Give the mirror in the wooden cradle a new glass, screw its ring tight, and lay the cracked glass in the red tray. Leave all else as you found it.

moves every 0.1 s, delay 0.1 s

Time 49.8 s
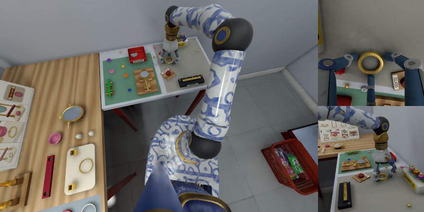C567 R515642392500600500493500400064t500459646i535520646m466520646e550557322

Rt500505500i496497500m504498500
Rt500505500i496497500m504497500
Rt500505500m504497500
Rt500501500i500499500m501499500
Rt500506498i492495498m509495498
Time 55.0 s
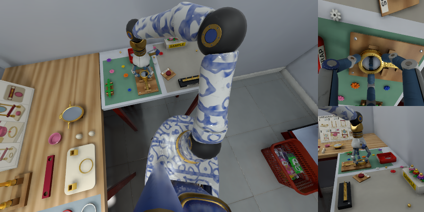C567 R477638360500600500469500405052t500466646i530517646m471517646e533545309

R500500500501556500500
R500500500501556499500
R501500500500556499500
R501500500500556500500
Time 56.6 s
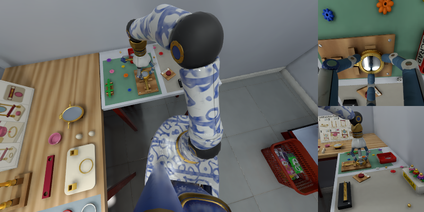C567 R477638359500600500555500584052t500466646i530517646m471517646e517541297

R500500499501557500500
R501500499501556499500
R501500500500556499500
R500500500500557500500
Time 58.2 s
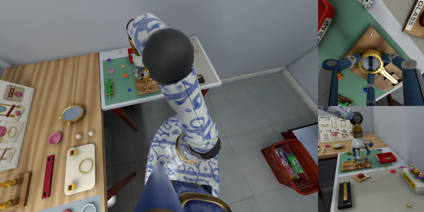C567 R477637360500600500545500411052t500466646i529517646m470517646e504543290

Rt500499500i501500500m500501500e495501497
R500498499t500499500i501501500m499501500
R501497500500499500500t500498500i501501500m499501500e497501497
R500497500500493500500t500498500i502501500m498501500
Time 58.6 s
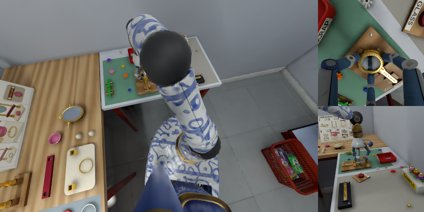C567 R477637359500600500545500411057t500464646i531518646m469518647e503543289

R500498500500483500500t500495500i504502500m495503500
R501498500500468500500i504502500
R500499500500456500500i504502500
R500500500499448500500
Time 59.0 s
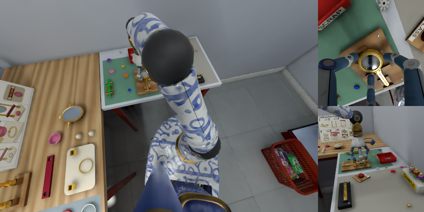C567 R477636360500600500574500432065t500459646i534520646m465520647e504543289

R500500500499446500500
R500500500499445501500
R500500500499444501500
R500500500499444500500
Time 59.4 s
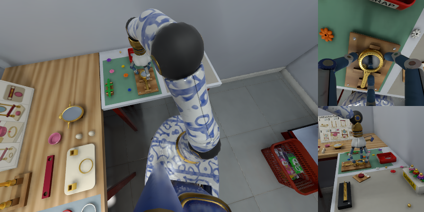C567 R477636360500600500600500508068t500459646i536521646m464521647e508542292

R500499500500445500500
R500499500499445500500
R500500500499445500500
R500500500499444501500
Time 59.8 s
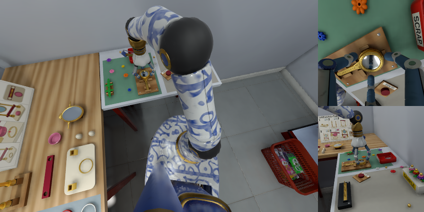C567 R476636360501600500561500579068t500459646i536521646m464521647e512541294

R501500500499444501500
R501500500499444500500
R499500500499444500500
R499500500499445500500
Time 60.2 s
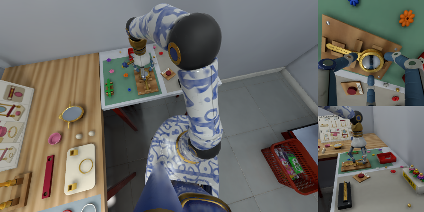C567 R477636359500600500481500598068t500459646i536521646m464521647e516541297

R500500500500445500500
R500499500500445501500
R500499500499445500500e506500504
R500500500499444500500
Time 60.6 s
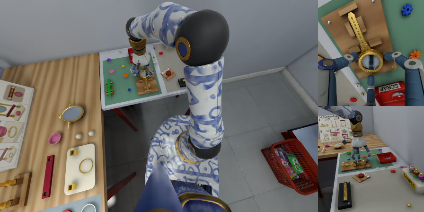C567 R476636360500600500415500552068t500459646i536521646m464521647e520541299

R500500500499445500500
R501500500499444500500
R500500500499444500500
R500500500500445500500
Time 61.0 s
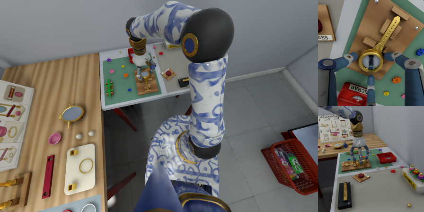C567 R477636360500600500408500461068t500459646i536521646m464521647e524542302

R500500500500445500500
R500500499499445500500
R500500500499445500500
R500499500499444500500
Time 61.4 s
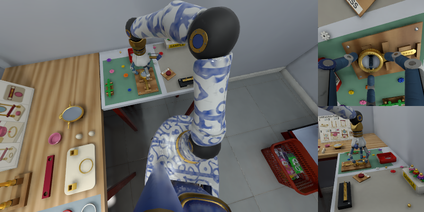C567 R477636359500600500458500409068t500458646i536521646m464521647e527542304

R500500500499445501500
R500501500500447501500
R500502500500451500500
R500502500500464500500
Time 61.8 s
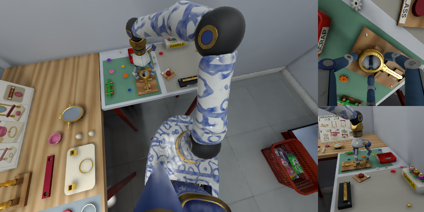C567 R476637360500600500537500407068t500458646i536521646m464521647e532544308

R500503500500477500500
R500502499500489500500
hold
R500500500
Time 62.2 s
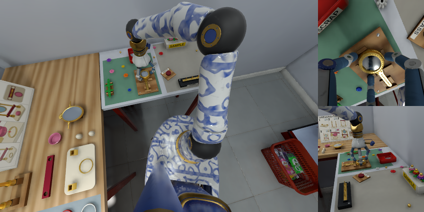C567 R476638359500600500563500422067t500458646i536521646m464521646e534545310

hold
Rt500502500i498499500m502499500
Rt500505500i496498500m504498500
hold
Rt500505500i496498500m504498500
Rt500505500i500500501m504498500
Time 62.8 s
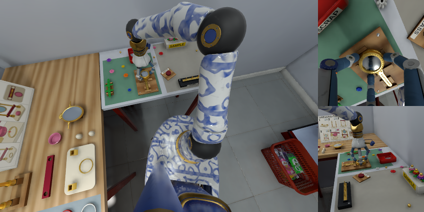C567 R476638359500600500562500422060t500463646i533519646m467519646e534545310

Rt500501500i501500500m504498500
Rt500499500m501500500
Rt500506498i491495497m507496498
Rt500514496i483490495m515491495
Rt500518494i478487492m521488491
R500500500500501500500m520489492
R501499500500507500500t500516495
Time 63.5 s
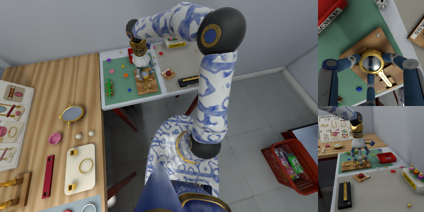C567 R476638359500600500562500422054t500466646i532518646m470517646e534545310

R501499500500516500500
R501500500500531500500
R501500500500543500500
R500499499501550500500
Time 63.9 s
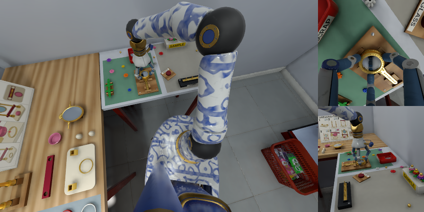C567 R477638360500600500540500408054t500466646i532518646m470516646e533545309

R500499499501553500500
R501499499500555500500i479489493m520491493
R501500499500554500500
R500500499500555500500
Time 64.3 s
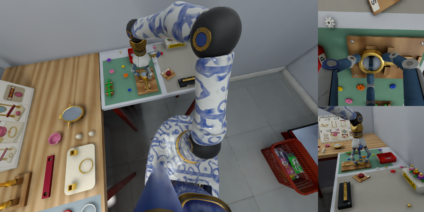C567 R477638360500600500464500407054t500466646i532517646m470516646e529543305

R500499499500555500500
R500499499500555500500m521492493
R500499499500555499500
R500500499500554499500
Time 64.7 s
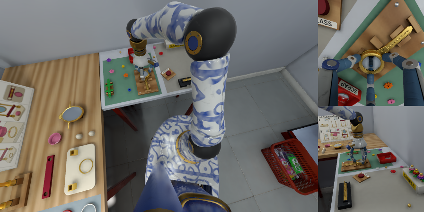C567 R477638360500600500404500473054t500466646i532518646m470516646e524542302

R500500499501554500500
R500500499501554500500
R500500499500554500500
R500500500500555500500
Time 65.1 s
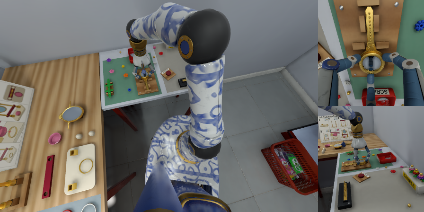C567 R477638360500600500409500542054t500467646i532518646m470517646e521541300

R500499500501555500500
R500499500501555499500
R500500500500554500500i478489492m522492492
R500500500500554500500
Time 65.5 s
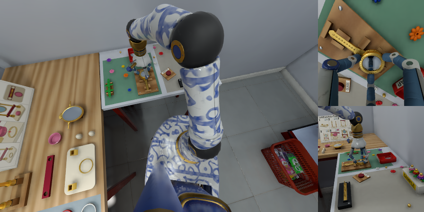C567 R477638360500600500480500598054t500467646i532518646m470517646e517541297

R500499500501555500500
R500499500501555499500
R500500500501554500500
R501500501501554500500i476493492m520490492
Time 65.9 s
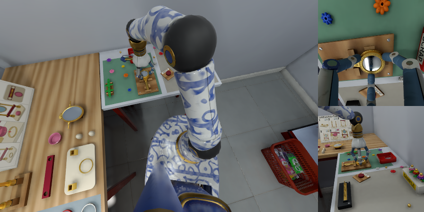C567 R476638359500600500558500582054t500467646i533516646m471518646e513541295

R501500501500554500500
R501500500500554500500
R501500500501555499500
R501500500501555499500e487503493
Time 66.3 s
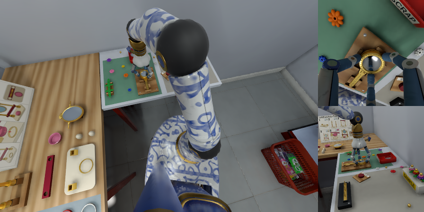C567 R476638359499600500597501524053t500467646i533517646m470517646e510542293

R502500500500554499500
R502500500500552500500
R502500500501547500500i476492492m521492492
R503500500500535499500
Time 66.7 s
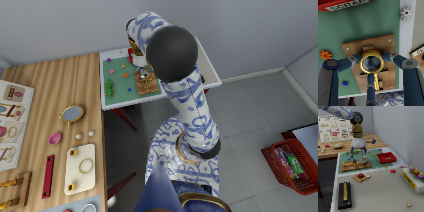C567 R476637360499600500579501439054t500467646i533517646m471518646e505543290

R502500499500523499500i474496492m520488493
R501500499500511499500i478495493m518484492
hold
Ri486491495m513487494
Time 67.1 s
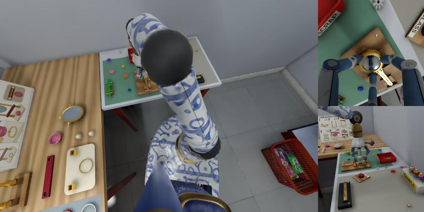C567 R476636360500600500558500419043t500472644i526516645m476519645e503543290

Rt500511496i485490494m514487493
Rm515488494
Rt500502500i493495498m506493498
R500503500t500484502i511505502m488503502
Rt500472502i523513502m476510502
R500501501t500469501i526515501m472512501
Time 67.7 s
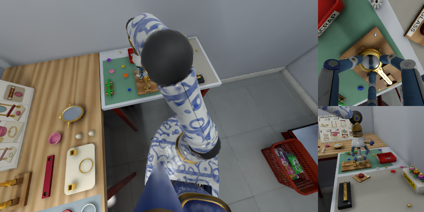C567 R476636360500600500558500419050t500468645i529517646m473518646e503543289

R500495500t500479500
R500487500501499501500t500493500i507504499m492504499
R500479500503494502500t500500501i502501500m498501500
R500471500507487503500t500502500
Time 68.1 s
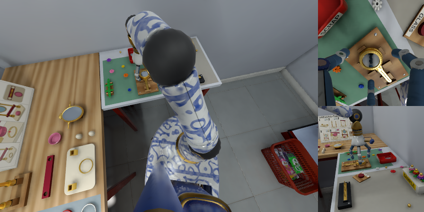C567 R476633360499600501560502420102t500440646i550529646m450529646e504542289

R500468499513476505500
R499468500519466507500
R499471501524462505500
R499473501526462502500
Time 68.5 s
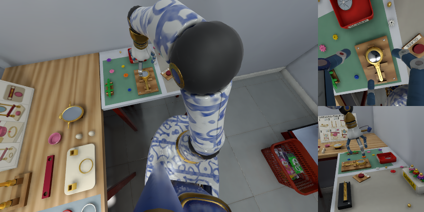C567 R476619360487597521585522452101t500442646i551529646m450529647e516534280

R498474501526465500500
R497475503526468498500
R497478504523475497500
R497481504518481497500
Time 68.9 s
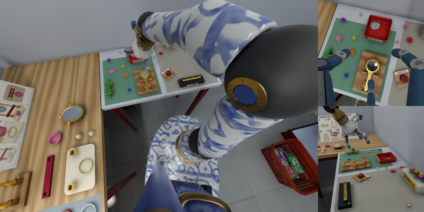C567 R475608362470583547595529510101t500442646i551529646m450529647e532529269

R498485503512488497500
R499490502507494498500
R499496501
R500499501
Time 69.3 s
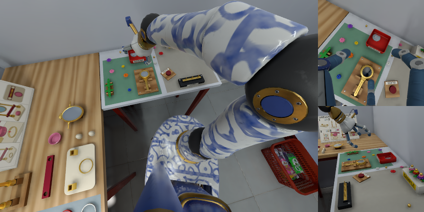C567 R474602363465576555593522529101t500442646i551529646m450529647e538528265

hold
hold
hold
hold
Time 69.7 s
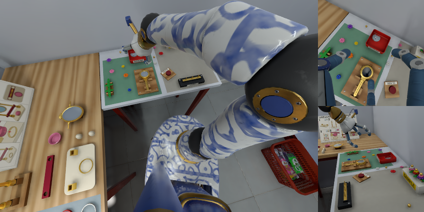C567 R474602364465576555593522529101t500442646i551529646m450529647e538528265

hold
hold
hold
hold
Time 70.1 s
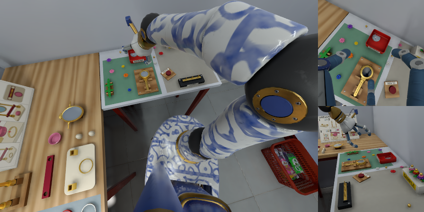C567 R474602364465576555593522528101t500442646i551529646m450529647e538528265

done
